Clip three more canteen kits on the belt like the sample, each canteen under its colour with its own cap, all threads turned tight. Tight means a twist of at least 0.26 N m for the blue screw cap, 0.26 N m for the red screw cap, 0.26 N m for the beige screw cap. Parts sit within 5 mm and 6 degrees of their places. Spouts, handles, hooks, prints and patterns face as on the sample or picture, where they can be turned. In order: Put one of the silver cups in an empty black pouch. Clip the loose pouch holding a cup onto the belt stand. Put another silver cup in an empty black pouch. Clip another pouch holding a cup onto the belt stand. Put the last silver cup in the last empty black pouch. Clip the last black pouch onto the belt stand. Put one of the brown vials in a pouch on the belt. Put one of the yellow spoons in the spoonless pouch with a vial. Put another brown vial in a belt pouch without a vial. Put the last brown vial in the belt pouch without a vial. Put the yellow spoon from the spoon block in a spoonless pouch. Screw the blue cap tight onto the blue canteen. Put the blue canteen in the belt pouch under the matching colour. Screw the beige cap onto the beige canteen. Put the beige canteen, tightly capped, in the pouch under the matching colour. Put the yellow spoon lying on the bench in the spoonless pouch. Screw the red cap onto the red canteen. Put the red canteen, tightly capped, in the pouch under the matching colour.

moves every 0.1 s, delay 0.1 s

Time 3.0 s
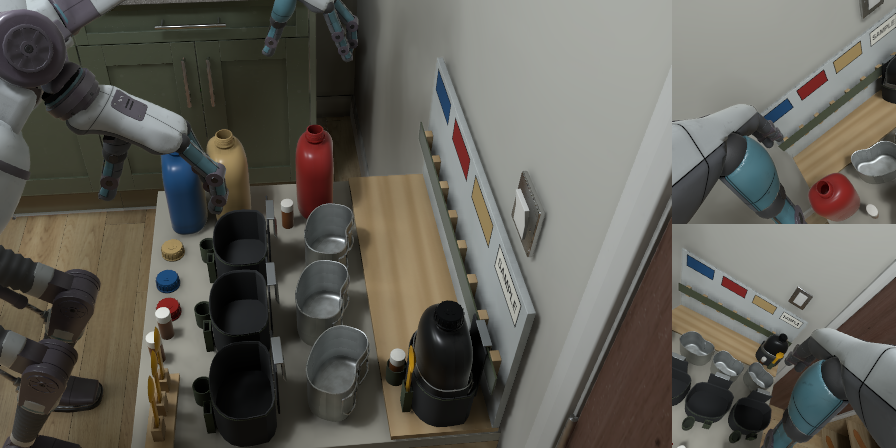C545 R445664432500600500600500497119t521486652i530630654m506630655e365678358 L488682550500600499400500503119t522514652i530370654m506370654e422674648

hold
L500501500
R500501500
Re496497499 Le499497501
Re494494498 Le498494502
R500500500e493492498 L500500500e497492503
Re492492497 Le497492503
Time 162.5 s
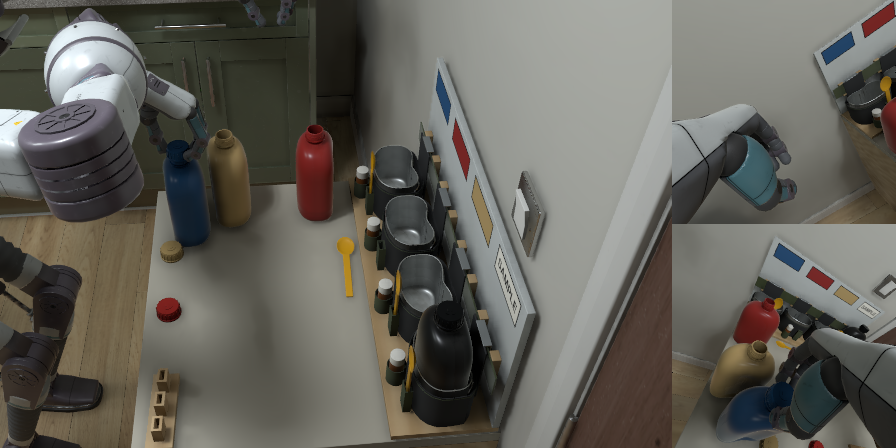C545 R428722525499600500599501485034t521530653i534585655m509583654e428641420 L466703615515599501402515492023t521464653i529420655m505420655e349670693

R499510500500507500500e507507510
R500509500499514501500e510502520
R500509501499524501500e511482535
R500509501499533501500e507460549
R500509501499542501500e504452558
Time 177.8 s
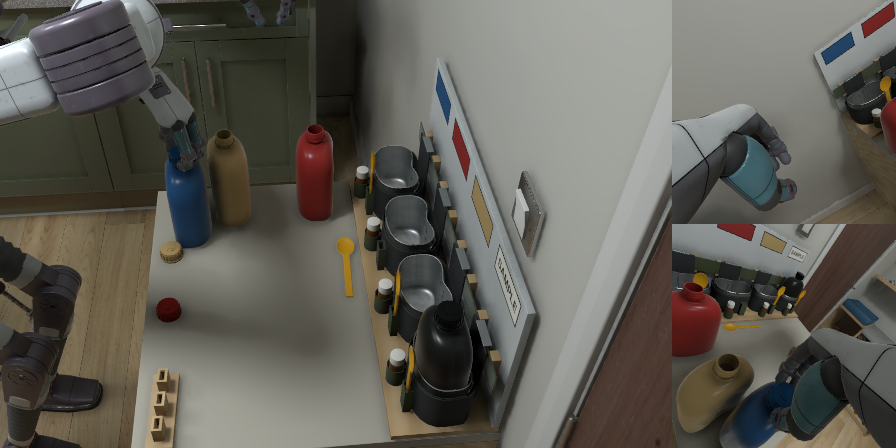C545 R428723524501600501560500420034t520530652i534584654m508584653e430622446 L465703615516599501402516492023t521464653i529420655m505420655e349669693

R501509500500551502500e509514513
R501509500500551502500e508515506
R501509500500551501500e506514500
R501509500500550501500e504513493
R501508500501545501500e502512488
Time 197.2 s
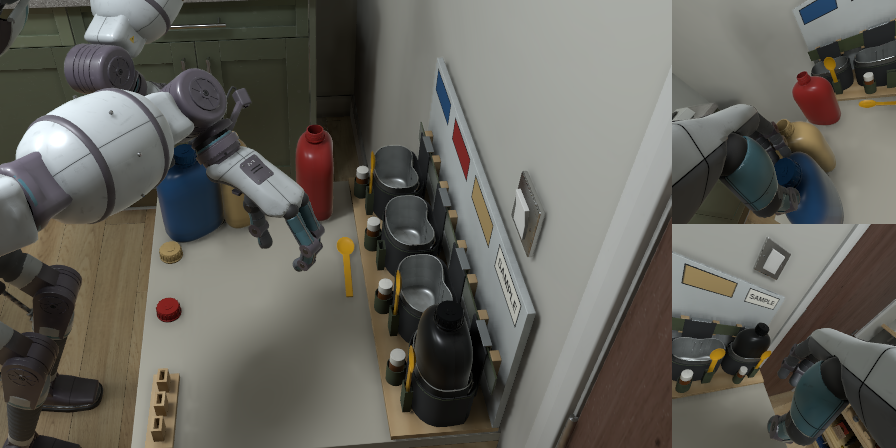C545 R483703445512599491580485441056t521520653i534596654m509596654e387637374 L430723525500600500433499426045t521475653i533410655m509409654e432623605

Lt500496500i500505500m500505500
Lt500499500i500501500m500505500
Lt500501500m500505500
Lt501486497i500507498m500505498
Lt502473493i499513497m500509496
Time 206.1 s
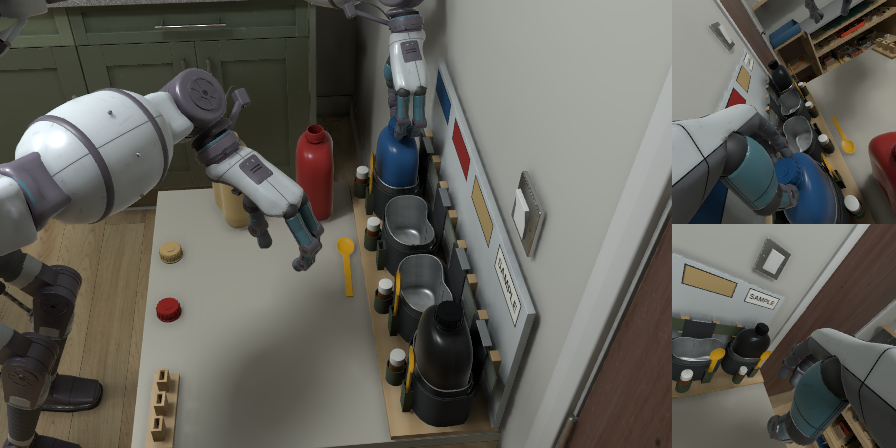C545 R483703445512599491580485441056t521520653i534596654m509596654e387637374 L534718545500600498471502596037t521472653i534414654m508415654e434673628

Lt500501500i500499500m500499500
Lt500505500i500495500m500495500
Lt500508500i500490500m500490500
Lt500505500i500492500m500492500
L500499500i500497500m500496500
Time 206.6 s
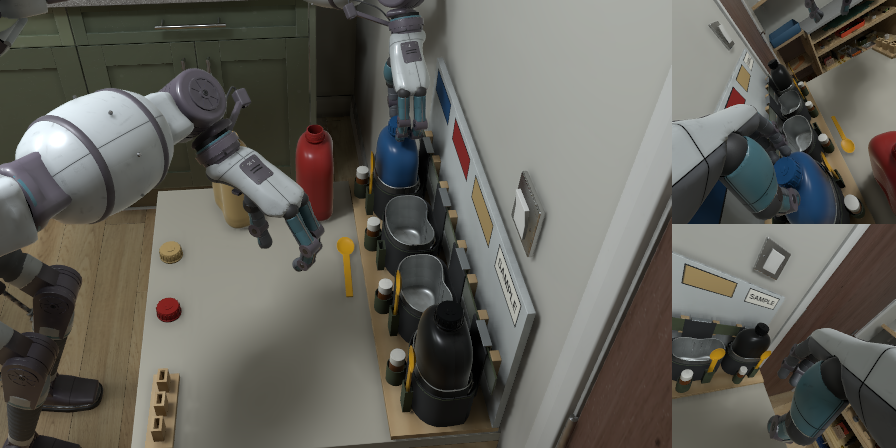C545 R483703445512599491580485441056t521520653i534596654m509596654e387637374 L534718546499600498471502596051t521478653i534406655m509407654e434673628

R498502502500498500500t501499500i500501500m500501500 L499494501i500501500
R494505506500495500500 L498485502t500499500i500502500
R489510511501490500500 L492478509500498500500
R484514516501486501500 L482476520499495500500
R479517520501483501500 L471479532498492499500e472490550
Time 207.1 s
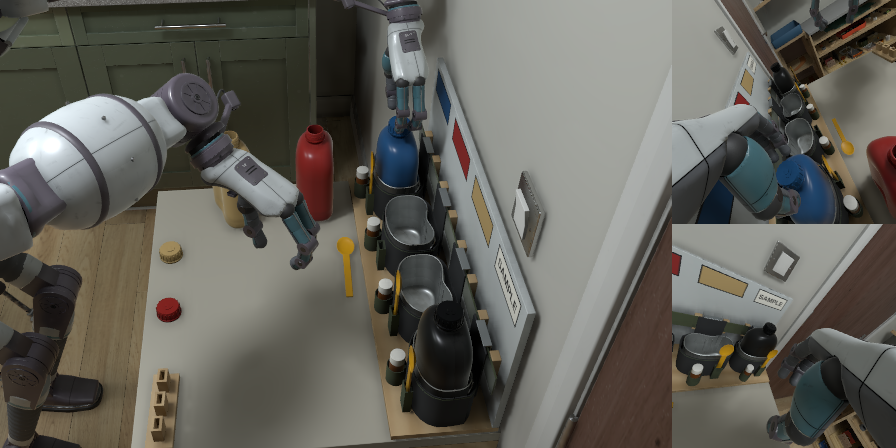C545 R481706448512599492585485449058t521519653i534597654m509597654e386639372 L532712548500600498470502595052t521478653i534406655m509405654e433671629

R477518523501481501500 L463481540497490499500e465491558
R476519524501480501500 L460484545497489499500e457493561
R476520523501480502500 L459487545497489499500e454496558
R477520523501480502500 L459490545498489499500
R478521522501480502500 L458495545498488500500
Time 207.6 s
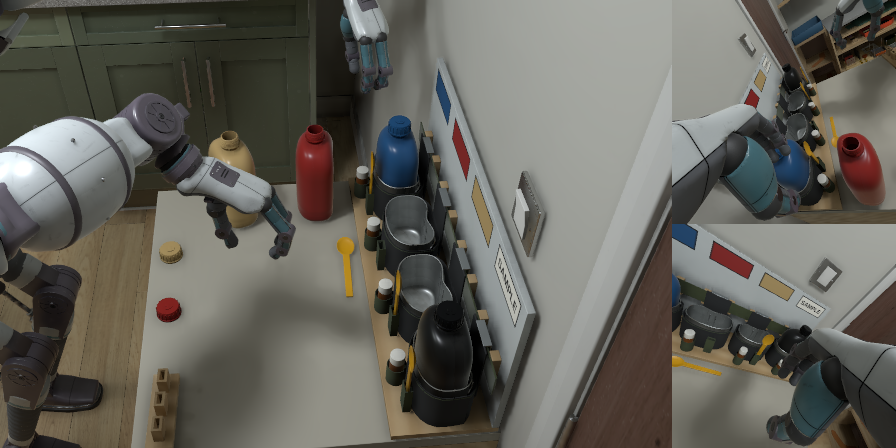C545 R469715459512599497597488479058t522519653i534597654m509597654e380644367 L513704567503600494453507588052t521478653i534406655m509405654e414667656

R478520523501480502500e491510493 L459497545497488500500
R477520523501480502500e493508496 L458499546497489499500
R477520524500480502500e496507497 L458500546498489499500
R477520523500480502500e496508496 L458500546498488499500
R478520523500480502500e499508498 L459500545498488499500
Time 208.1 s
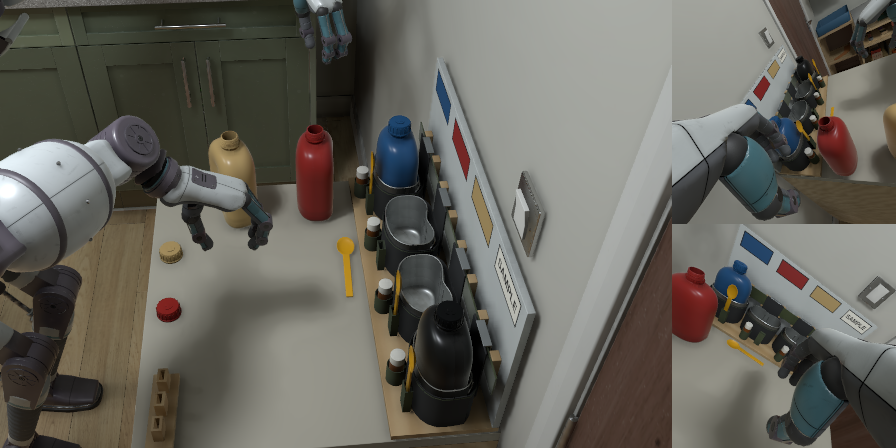C545 R457725471510600500599491514058t522519653i534597654m509597654e376649364 L491703589507599492437511577052t521478653i534406655m509405654e386668679

R478520523501480502500e499506498 L459500545498489499500
R478521523500480502500 L459501543499489499500
R478520523500480502500 L462500541499490499500
R477520524500480502500 L468500534499492499500
R477520523500480502500 L477501525499494499500
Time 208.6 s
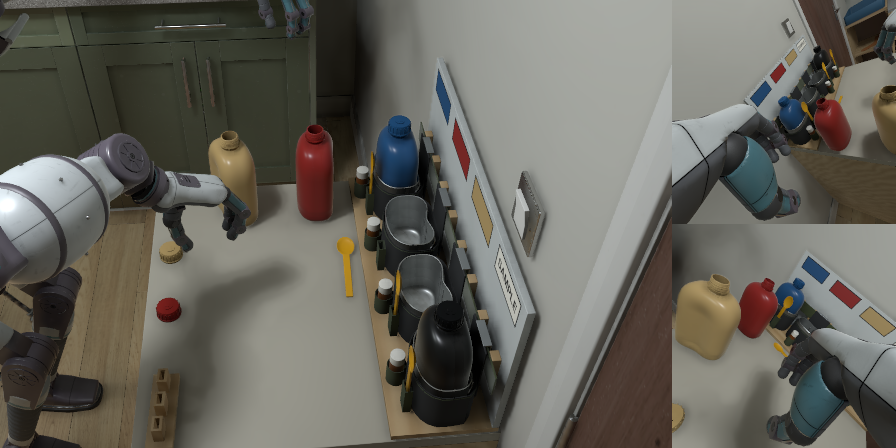C545 R445735482507600502588493547058t522519653i534597654m509597654e377652364 L471703610512599491424515563052t521478653i534406655m509405654e355669692

R478520523500480502500 L487501515499496500500
R479520523500480502500e513512506 L495501506
R479521524499480502500
R478521524499480501500 L501501499
R477520524499480501500
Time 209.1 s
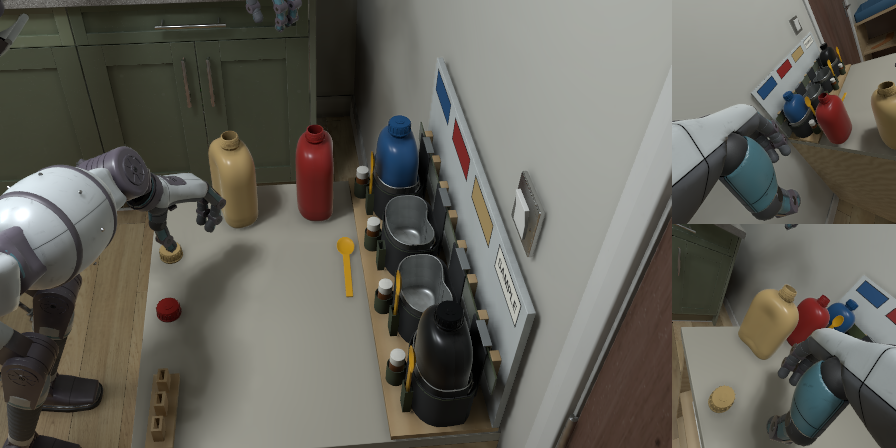C545 R434745494503600502567497574058t522519653i534597654m509597654e384656367 L466703615513599490421516559052t521478653i534406655m509405654e343670694

R477520524499480501500
R479521523499481502500
R481524520499483502500e527500519
R486525515500488501500e523504516
R492523508500493500500e514510510
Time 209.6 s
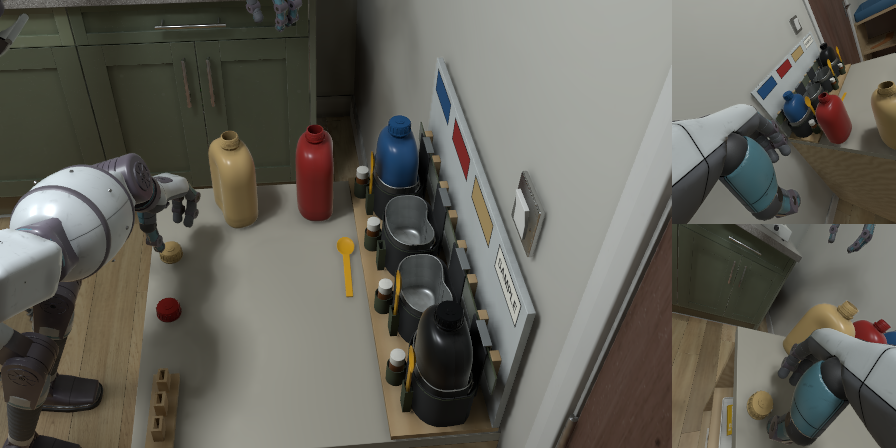C545 R423756505501600500540499592058t522519653i534597654m509597654e396656375 L466703615513599490421516559052t521478653i534406655m509405654e343670694

R497517503
hold
hold
R500500500
hold
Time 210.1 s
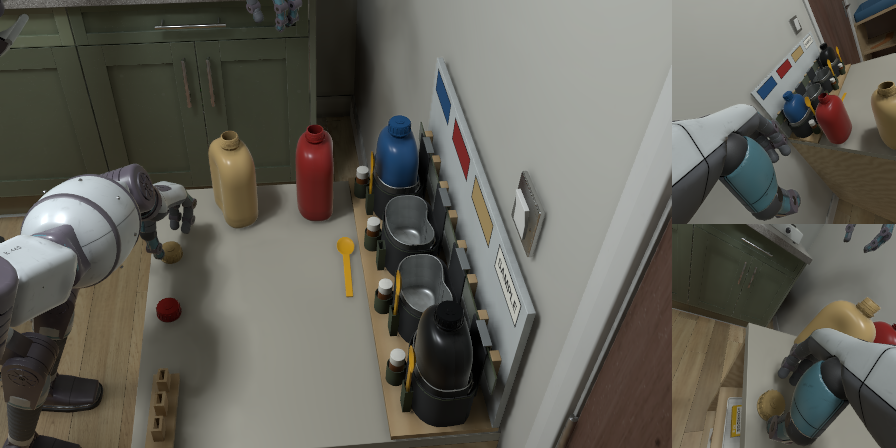C545 R421762506502600500536499593058t522519653i534597654m509597654e400660378 L466703615513599490421516559052t521478653i534406655m509405654e343670694

R500501500500500501500
R499507498
R498514497499501502500t500502500i500499500m500499500
R498519497t500505500i500496500m500496500
R500516499
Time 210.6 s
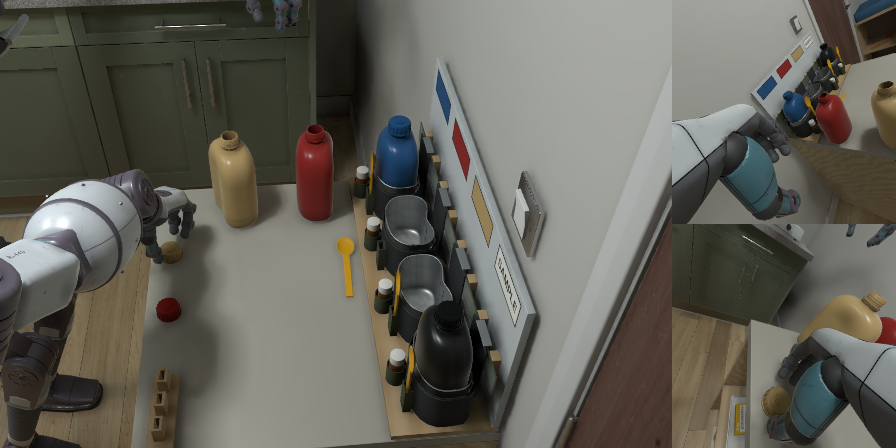C545 R421766505500600500537501593056t522520653i534596654m509596654e400661378 L466703615513599490421516559052t521478653i534406655m509405654e343670694

R500511500t500504500i500496500m500496500
Rt500504500i500496500m500496500
Ri500496500m500496500
Rt500503500i500496500m500496500
Rt500503500i500496500m500496500
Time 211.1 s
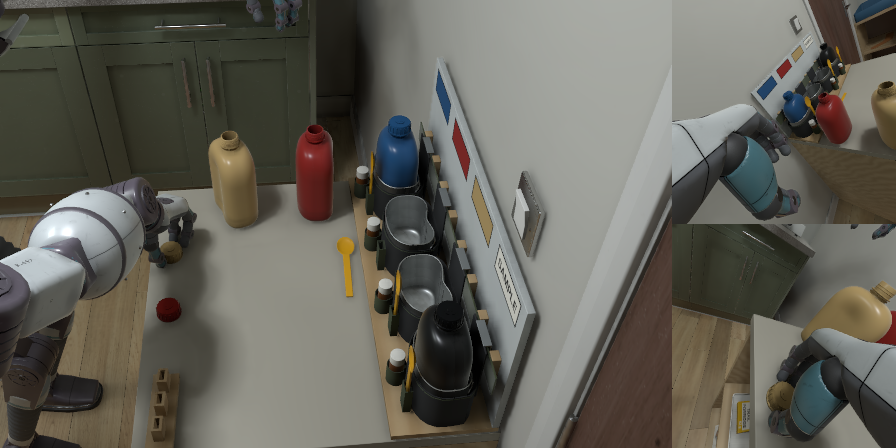C545 R421769505499600499537501593043t522526653i534590654m509589654e401665378 L466703615513599490421516559052t521478653i534406655m509405654e343670694

Rt500503500i500496500m500496500
Rt500499500i500496500m500496500
Rt500505499i500499500m500498500
Rt501521495i499493498m500493497
Rt503534490i498487496m500487495
Rt503535489i498484496m499484494
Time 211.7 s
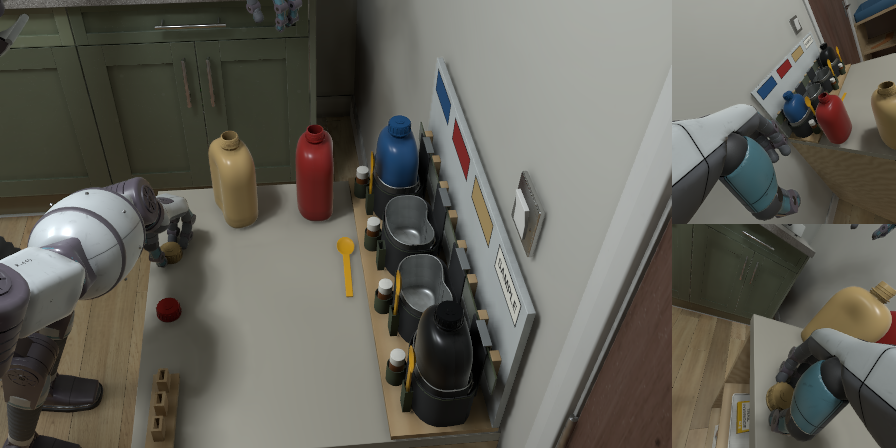C545 R421769505499600499537501593037t522528653i534586654m509586654e401665378 L466703615513599490421516559052t521478653i534406655m509405654e343670694

Rt503535489i498482496m499483494
Ri498482495
R500495500
R501487500
R502477502
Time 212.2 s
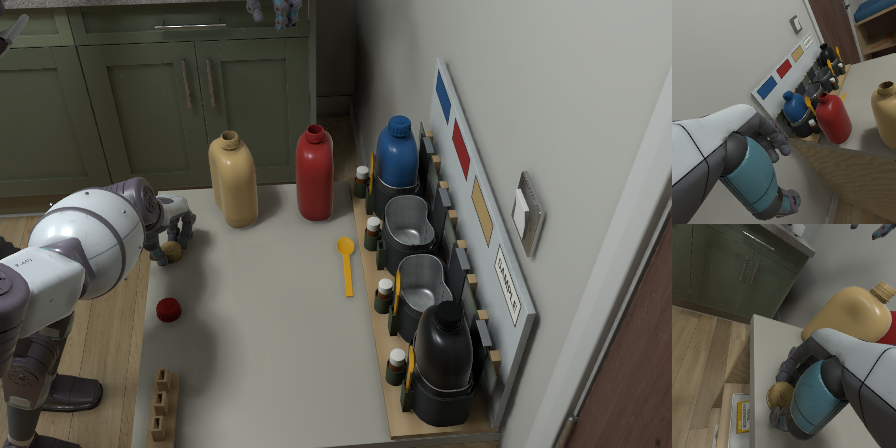C545 R421769505499600499537501593035t522530653i534586654m509585654e401665378 L466703615513599490421516559052t521478653i534406655m509405654e343670694

R503469504e499473502 Le500499500
R506460506e499464504
R508452508e499458508
R509447510e497457507
R509445511e495456507
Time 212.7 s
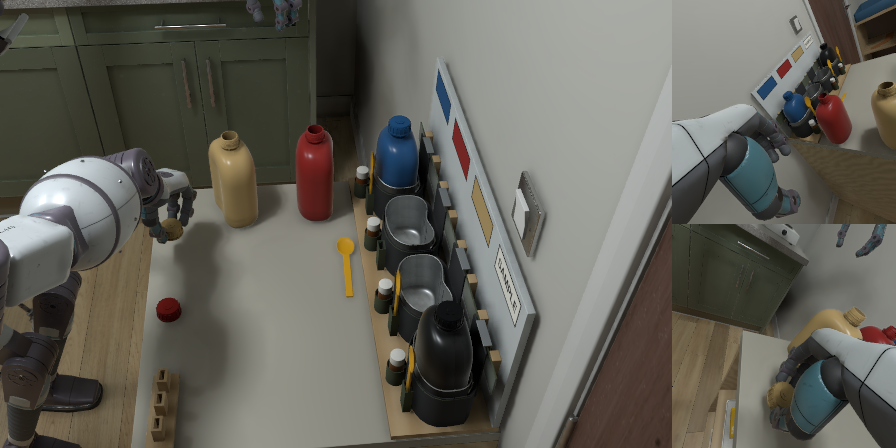C545 R423752507500600500537501593035t522530653i534586654m509585654e400651379 L466703615513599490421516559052t521478653i534406655m509405654e343670694

R510444511
R510445510500501500500e492477502
R511446511
R512447512
R518454518e508490511
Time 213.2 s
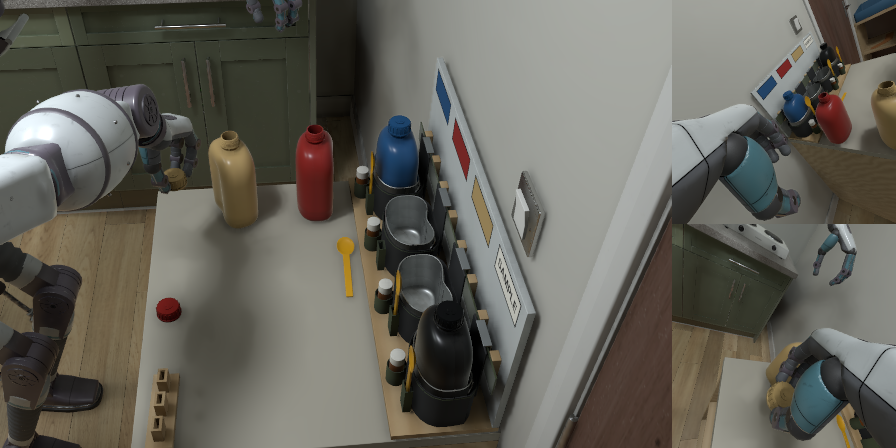C545 R427725513500600499538501593035t522530653i534586654m509585654e396635382 L466703615513599490421516559052t521478653i534406655m509405654e343670694

R526468528e523496521
R534484536500501501500e534496532
R539494541500502500500e537491540
R537503540e535495540
R533508536e531499536
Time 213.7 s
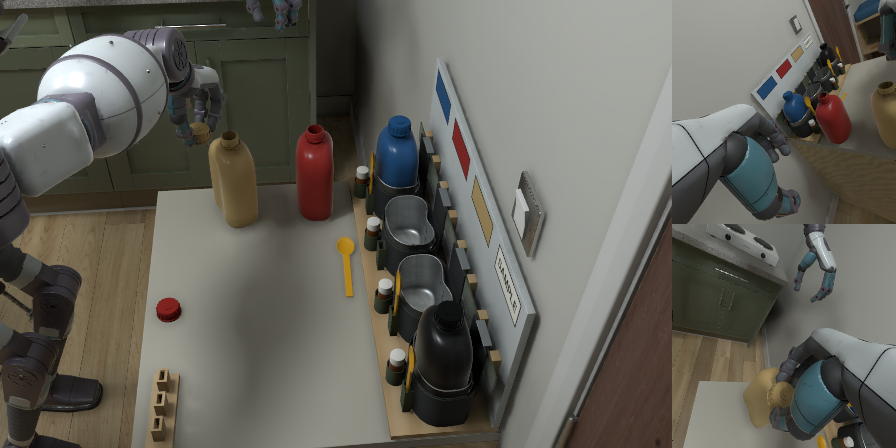C545 R440710527499600499539501592035t522530653i534586654m509585654e407630394 L466703615513599491421516559052t521478653i534406655m509405654e343670694

R524513526501501499500
R513517513
R505516504
hold
hold
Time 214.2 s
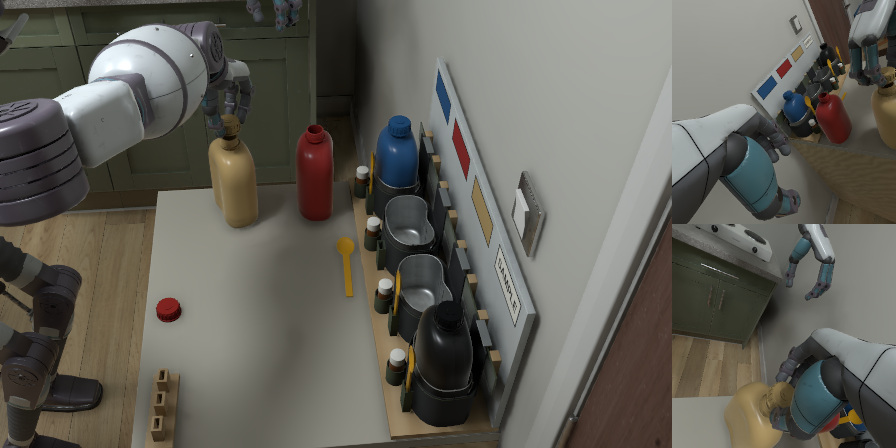C545 R450716539499600499540501592035t522530653i534586654m509585654e417632406 L466703615513599490421516559052t521478653i534406655m509405654e343670694

hold
hold
R498507500
R497512500
R497515499
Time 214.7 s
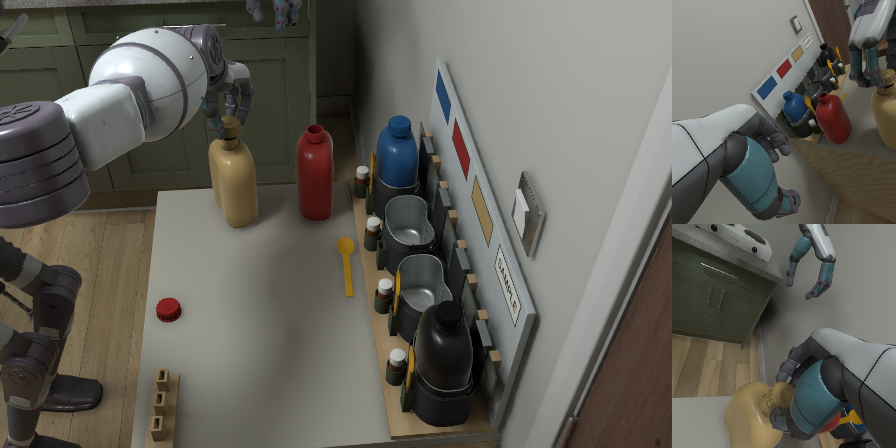C545 R450717539500600500540500592035t522530653i534586654m509585654e418632406 L466703615513599490421516559052t521478653i534406655m509405654e343670694

R499514500e503504502
R500514499500500499500
R500517499500501500500
R500510499500507500500
R500510499500514501500
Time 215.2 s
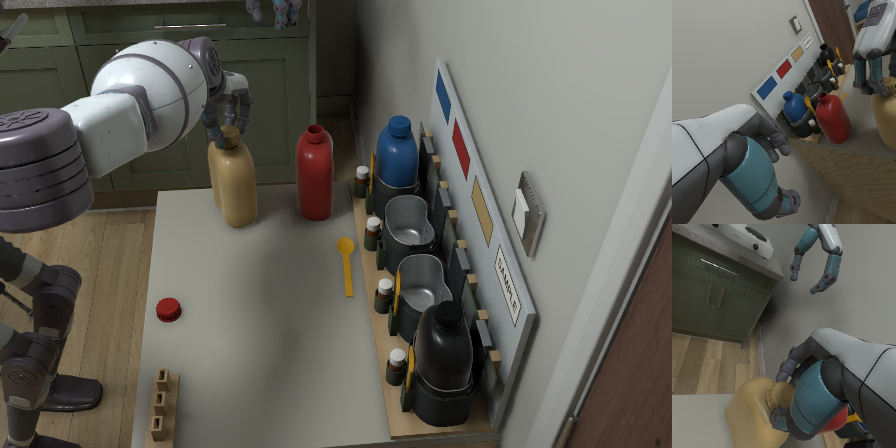C545 R449722539501600501541499591035t521530653i534585654m509585654e419634407 L466703615513599490421516559052t521478653i534406655m509405654e343670694

R500511500499523501500e506508504
R500510500499531500500
R500510500500539500500
R501510500500544500500
R501510500500548500500e522501538
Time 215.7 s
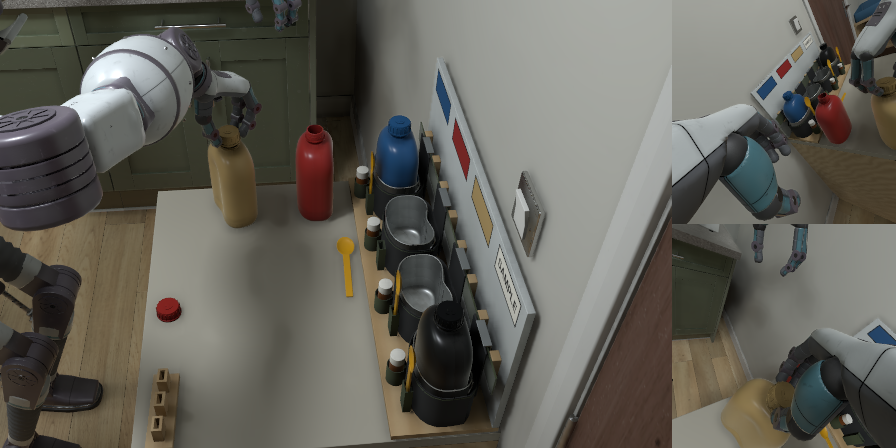C545 R449722539500600500574500567035t520530653i534585654m509586654e421636410 L466703615513599490421516559052t521478653i534406655m509405654e343670694

R501510500499549500500e524496549
R501510500499550500500e524495555
R501510500499551500500e523496558
R501510500499551500500
R501510500498551500500
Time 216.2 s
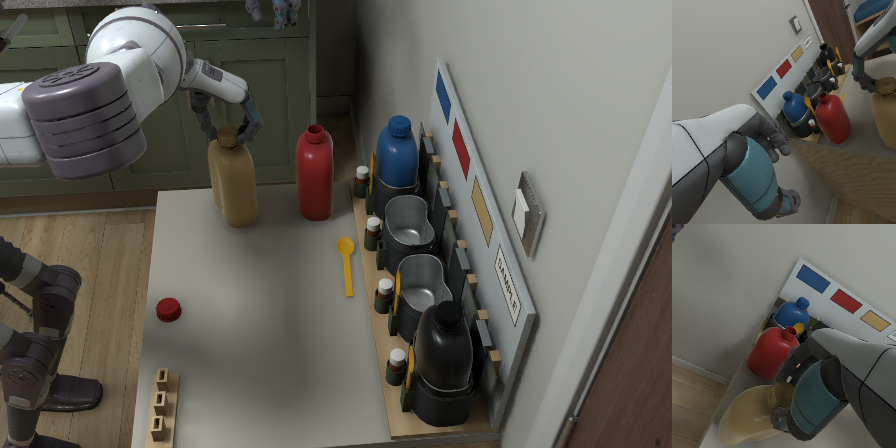C545 R449722539500600502599500490035t520530653i534585654m509585654e430633431 L465703615513599490421516559052t521478653i534406655m509405654e343670694

R501510500498551501500
R501510500498551501500e512501551
R501510500499551501500e505487549
R501510500498550501500e500479546
R502510499499551501500e499485539
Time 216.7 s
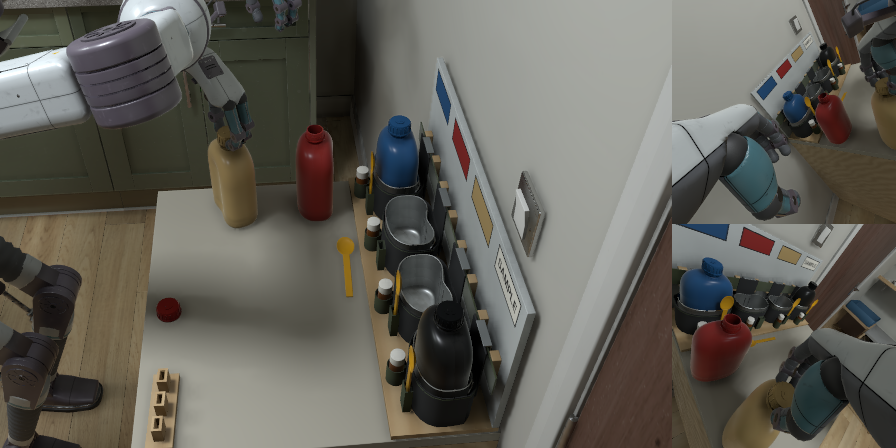C545 R449723539501600502556501417035t520530653i534585654m509585653e435632454 L466703615513599491421516559052t521478653i534406655m509405654e344670694

R502510499499551501500e501496528
R502510499499551501500
R502510499500550501500
R501510499500551501500e506517498
R501510499500551501500e505516492
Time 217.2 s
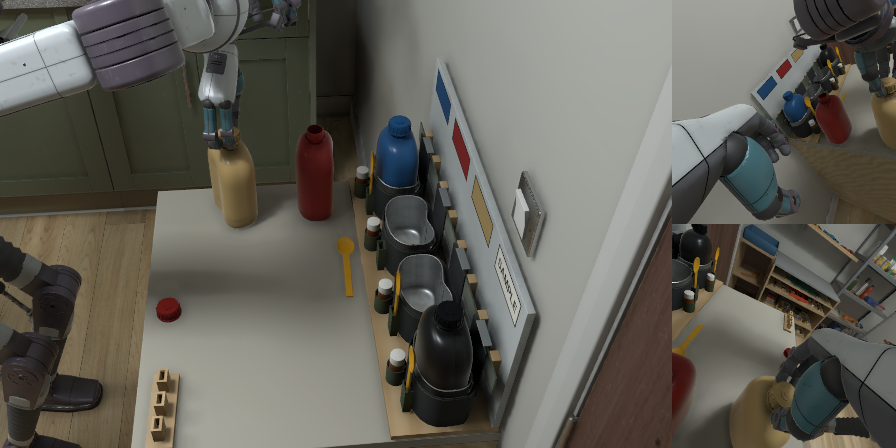C545 R450723539501600501474501403035t520530653i534585654m509585653e435629465 L465703615513599490421516559052t521478653i534406655m509405654e343670694

R501510499500551501500e505518485
R501510499501551501500e504520474
R501510498501551501500
R501510498501551501500
R501510499501550501500
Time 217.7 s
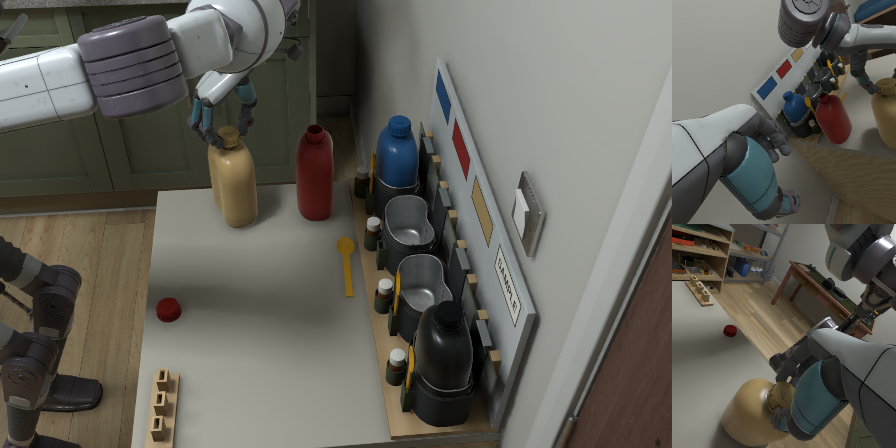C545 R450723539502600500409502458035t520530653i534585654m509585653e437635456 L466703615513599490421516559052t521478653i534406655m509405654e343670694

R501510499501551501500e492503459
R501510498501551501500e488497457
R501510498501551501500e485494456
R501510499502546501500e484493459
R501510499502540500500
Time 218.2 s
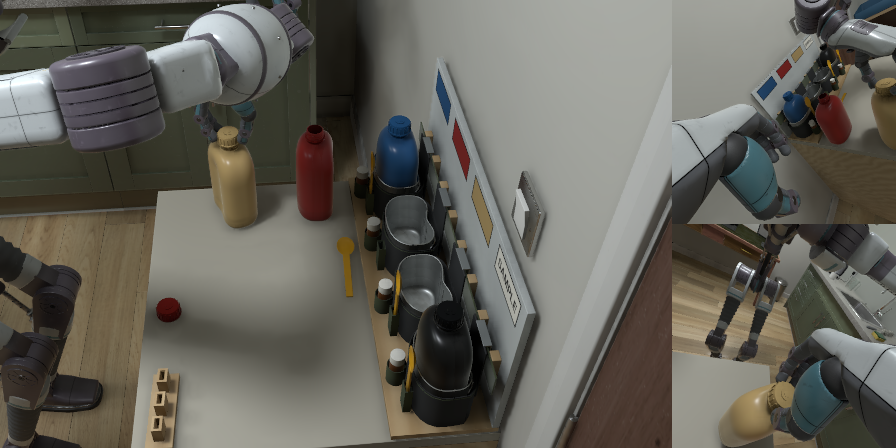C545 R450723539501600499409501541035t520530653i534585654m509585653e432633437 L465703615513599490421516559052t521478653i534406655m509405654e343670694

R500510499501531500500
R500509499501523501500
R501507499501514501500
R501504499t504531491i498486497m500486496
R501502499t502513497i499494499m500494498
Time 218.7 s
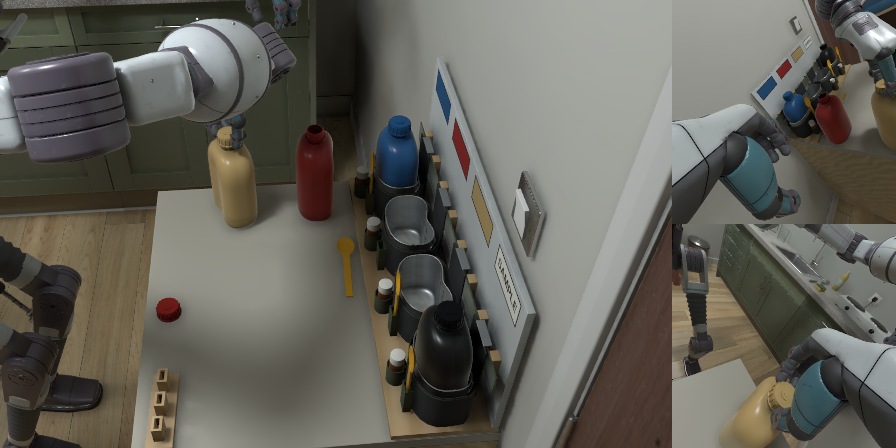C545 R450723539500600500440500580035t520530653i534585654m509585654e426627426 L465703615513599490421516559052t521478653i534406655m509405654e343670694

R501501499t500499500i500499500m500499500
Ri500500499m500500499
R500501500t500499500
Ri500501500m500501500
Rt500499500i500502500m500502500
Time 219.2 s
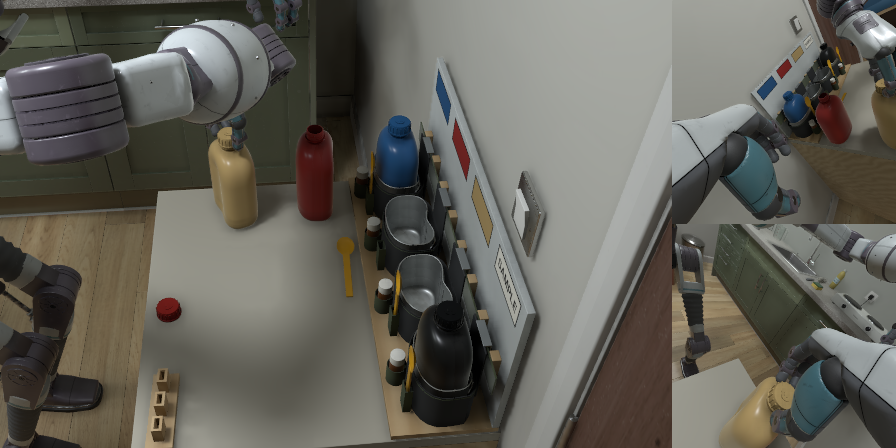C545 R450723539500600500441500580039t520527653i534586653m509587653e426627425 L466703615513599490421516559052t521478653i534406655m509405654e343670694

Rt500494500i500507501m500507501
Rt501490500i500510500m500510500
Rt501493501i500508501m500507501
Rt501497500i500503500
R501499500500494500500t501501500
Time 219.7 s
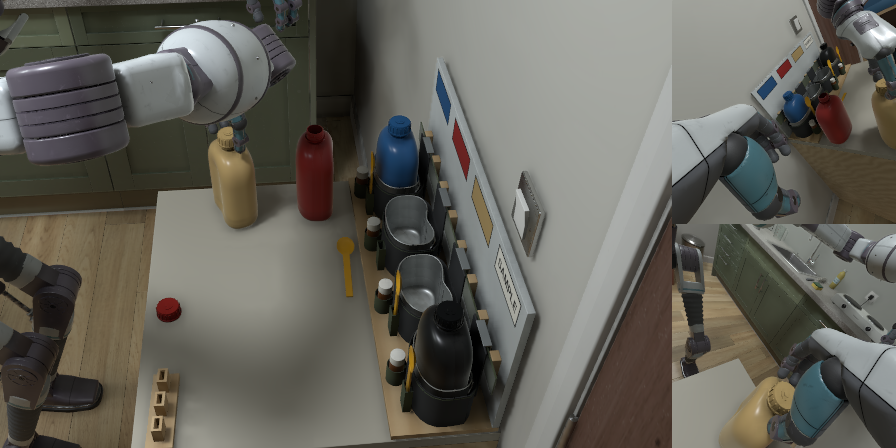C545 R450723539500600500440500580058t521518653i534597654m509597654e426627425 L466703615513599490421516559052t521478653i534406655m509405654e343670694

R501498500500487500500
R501498501500477500500
R501499501500469500500
R501501501499460500500
R500501501499453500500e518511542
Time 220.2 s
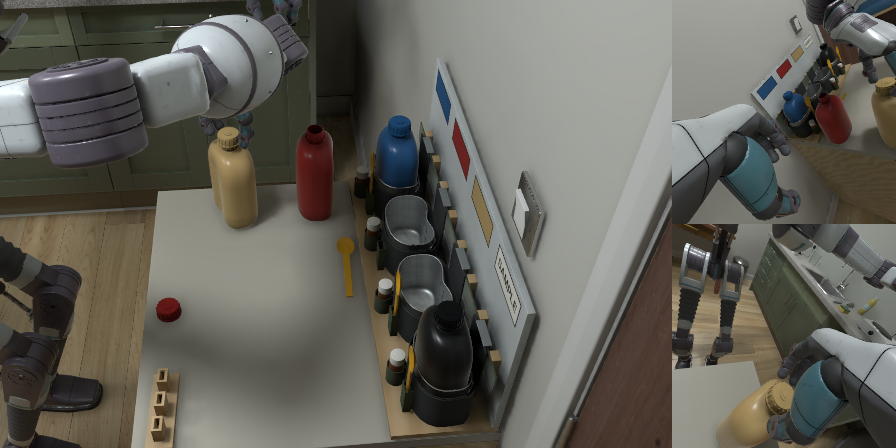C545 R450722539500600501417500555057t521519653i534596654m509597655e430632430 L466703615513599490421516559052t521478653i534406655m509405654e343670694

R500501502499449500500
R500500502499448500500
R499500501498448499500
R499500501498448499500e507497542
R499500501499448499500
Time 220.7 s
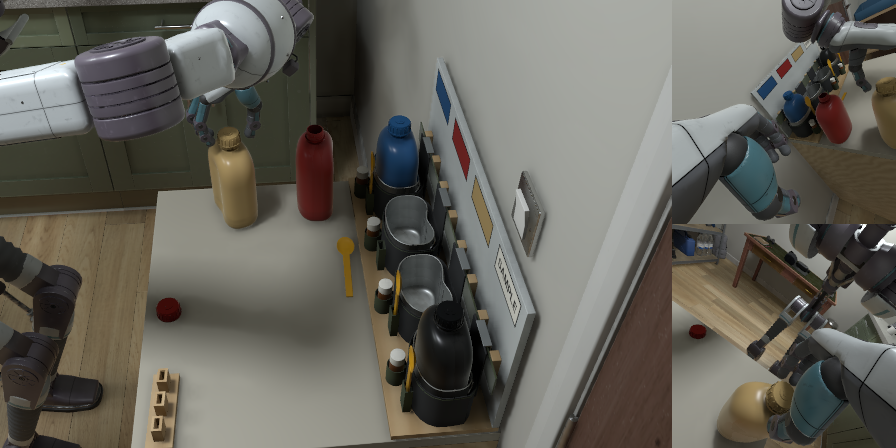C545 R450722539500600502404501472057t521519653i534596654m509597655e436637450 L466703615513599490421516559052t521478653i534406655m509405654e343670694

R499500501499448499500
R499500500499448499500e500492523
R500500500498448499500
R500500501498448499500e492473516
R499500501499447499500e489467511
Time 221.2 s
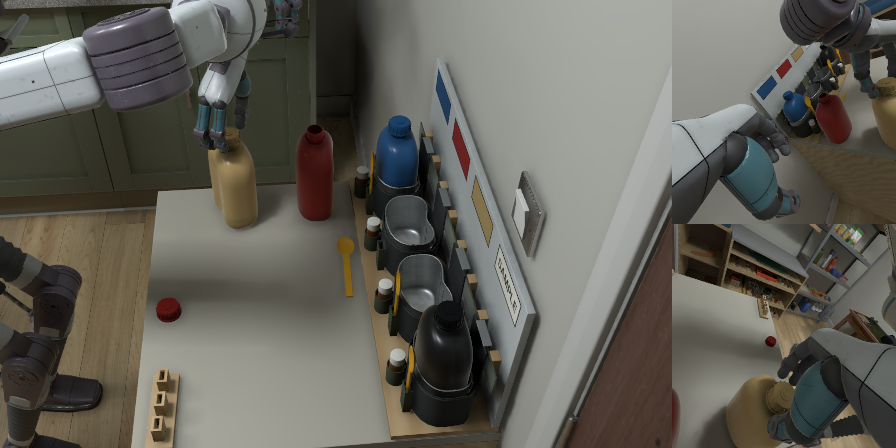C545 R450723539499600501462501408057t521519653i534596654m509597655e437634462 L466703615513599490421516559052t521478653i534406655m509405654e343670694

R499499500499447498500
R498499499500448499500e492483489
R499500498500448499500
R500500498500448499500
R500500499500448499500e494498461
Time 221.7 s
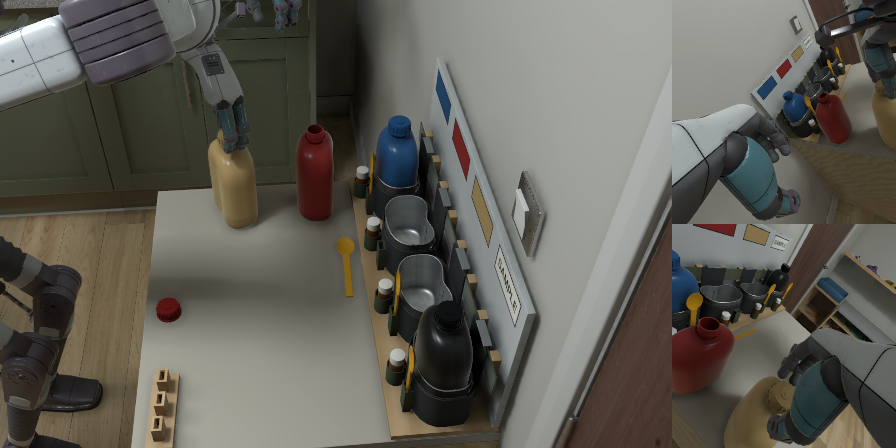C545 R449723539500600500549500413057t521519653i534596654m509597655e433624461 L466703615513599490421516559052t521478653i534406655m509405654e343670694

R499500499501448499500
R499500499501448500500
R499500499501447500500e485500445
R500499499501447500500
R500499499502448499500t500501501m500498500e480507439
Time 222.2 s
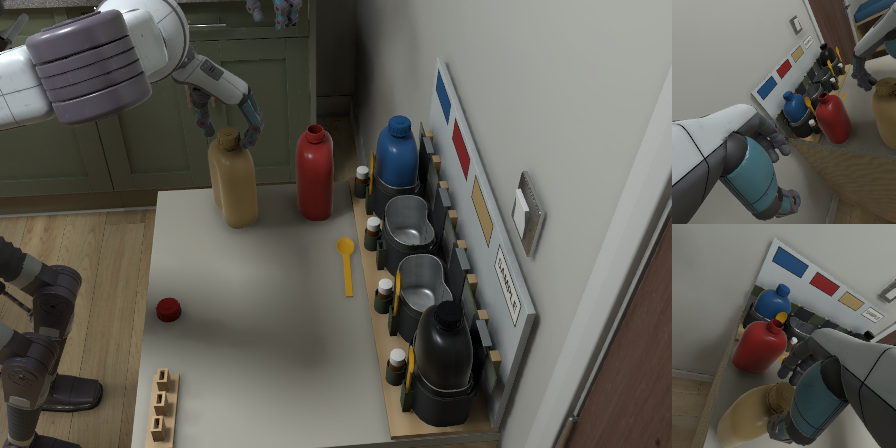C545 R449723539499600499599500484057t521519653i534596654m509597655e429623440 L466703615513599490421516559052t521478653i534406655m509405654e343670694

R500500498502449500500t500502500m500499499
R500500498502450500500t500501500m500499500
R500499499502463500500t500502500i500497501m500498500e484510463
R500499499502482500500t501513498i499494500m500494499
Rt500499500i499500500m500499500
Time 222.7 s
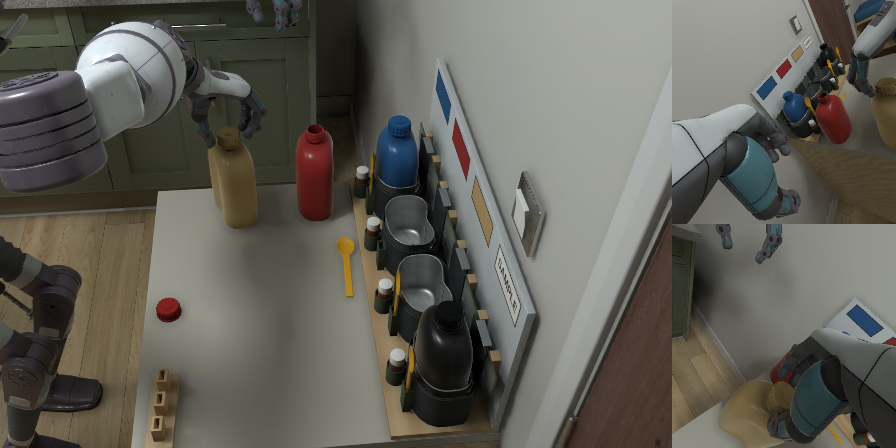C545 R449722538500600500583500556052t522522653i534594655m509594654e421627416 L466703615513599490421516559052t521478653i534406655m509405654e343670694

R500500501t500498500i499500500
Ri500501501m500502501
R501500500500496500500i501499500
R501500499500483500500
R500500499500473500500e491498488
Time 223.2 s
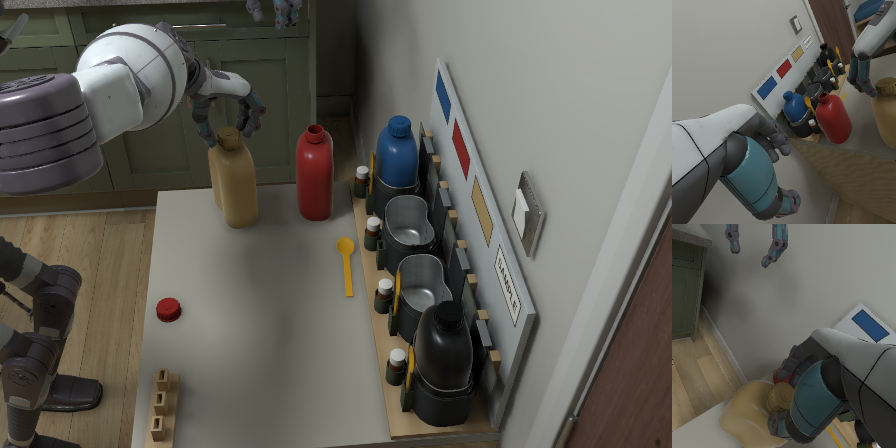C545 R450722539500600500580500560050t522523653i534593655m509594655e420628414 L466703615513599490421516559052t521478653i534406655m509405654e343670694

R500500499500473500500
R500500500500480500500
hold
hold
R500500500500499500500
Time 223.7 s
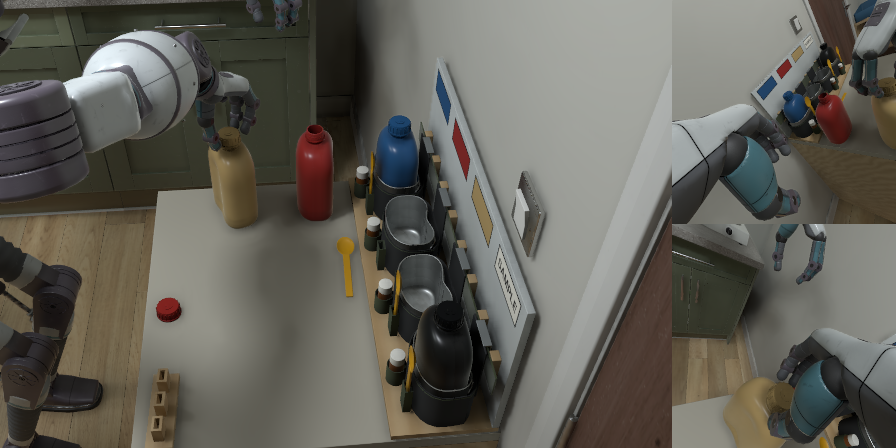C545 R450722539500600500556500583050t522523653i534593654m509594655e418627410 L466703615513599490421516559052t521478653i534406655m509405654e343670694

hold
hold
R501499499m500499499
R502498498500500501500t500504500i500496500m500495499
Ri500495500m500495500
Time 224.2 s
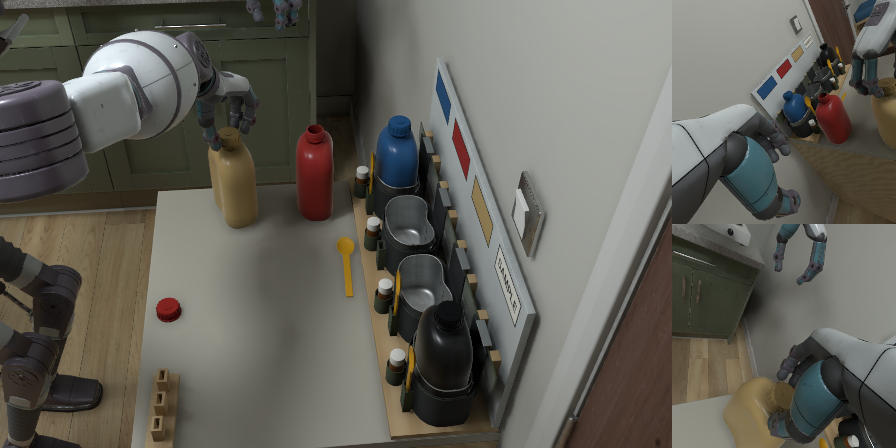C545 R450722538501600500555500584050t522523653i534593654m509593654e417627410 L466703615513599490421516559052t521478653i534406655m509405654e343670694

Rt500504500i500495500m500496500
R499501500t500503500i500495500m500496500
Rt500503500i500495500m500495500
Rt500499500i499500500
R500501500m500496500
